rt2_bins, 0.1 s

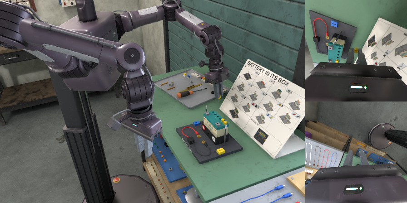R 355 -431 294, 0 0 -100, -87 50 1, 21. L 585 115 168, 15 -14 -98, 71 70 0, 12. Base. Camera 530 -984 814, -21 83 -52, 98 19 -8

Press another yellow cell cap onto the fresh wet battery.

0 128 128 128 128 128 128 207 128 109 129 128 128 118 255 128 128 128
